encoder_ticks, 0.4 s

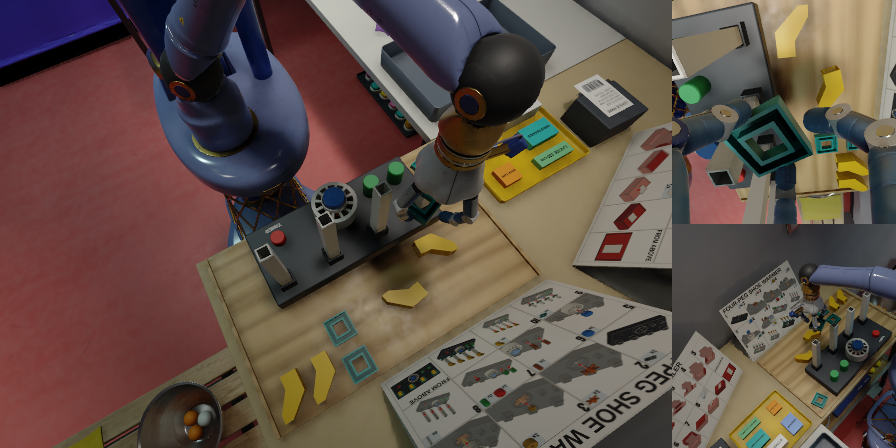R joints -50 33 -35 77 19 77 54, 515 234 251, -2 -1 -100, 77 -64 -1, 50, tips 0 -36 146, 22 13 144, -32 20 147. Torso joints 520. Base. Camera 660 16 726, -37 14 -92, 48 88 -6
1484,2422,1649,2923,2260,2927,2662,50,0,-36,146,22,13,144,-32,20,147,520,0,0,2048

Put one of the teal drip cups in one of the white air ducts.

1361,2403,1598,2902,2279,2996,2936,35,0,-28,144,22,13,144,-23,8,144,521,0,0,2048
